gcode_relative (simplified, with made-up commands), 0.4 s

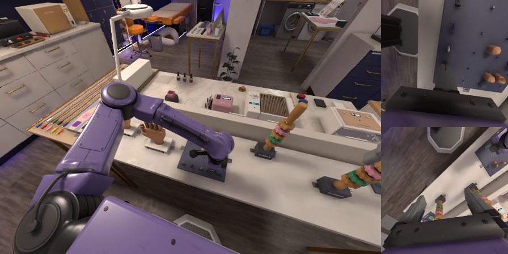R 320 -300 395, 0 0 -100, 50 87 0, 94. L 376 14 40, 0 0 -100, 100 4 0, 1. Base. Camera 123 26 618, 61 22 -76, 34 -94 0

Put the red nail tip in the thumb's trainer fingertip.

T2 G91 G1 X-1.2 Y5.6 Z14.8 A0.0 B0.0 C0.0 S0.0
